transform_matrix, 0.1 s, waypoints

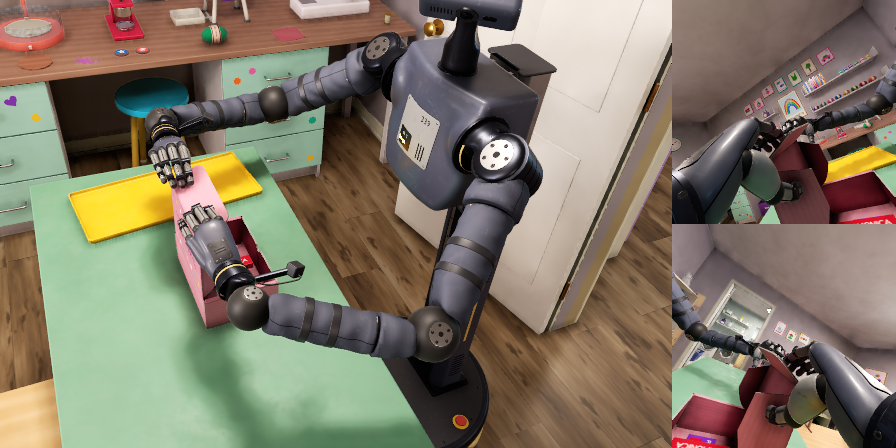R 578 -112 1072, -3 83 -55, 17 55 82, 62, tips 15 9 125, 21 87 126, 4 86 126, -12 87 122, -27 89 109. L 575 44 1072, -2 -83 -56, -18 55 -82, 63, tips 15 -9 124, 21 -88 125, 4 -86 125, -13 -87 122, -28 -89 109. Base. Camera 780 917 1853, -36 -67 -64, -91 42 7
right matrix: -0.986 0.166 -0.026 0.578 0.070 0.549 0.833 -0.112 0.152 0.819 -0.553 1.072; gripper: 0.062; thumb: 0.015 0.009 0.125; index: 0.021 0.087 0.126; middle: 0.004 0.086 0.126; ring: -0.012 0.087 0.122; little: -0.027 0.089 0.109
left matrix: -0.984 -0.180 -0.016 0.575 -0.087 0.549 -0.831 0.044 0.158 -0.816 -0.555 1.072; gripper: 0.063; thumb: 0.015 -0.009 0.124; index: 0.021 -0.088 0.125; middle: 0.004 -0.086 0.125; ring: -0.013 -0.087 0.122; little: -0.028 -0.089 0.109
base: 0.000 0.000 0.000

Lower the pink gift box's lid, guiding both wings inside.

right matrix: -0.993 0.116 0.008 0.545 0.070 0.542 0.837 -0.112 0.093 0.832 -0.547 1.056; gripper: 0.065; thumb: 0.014 0.006 0.124; index: 0.021 0.086 0.126
left matrix: -0.992 -0.127 0.020 0.543 -0.087 0.548 -0.832 0.044 0.095 -0.827 -0.554 1.056; gripper: 0.064; thumb: 0.015 -0.007 0.124; index: 0.020 -0.086 0.125
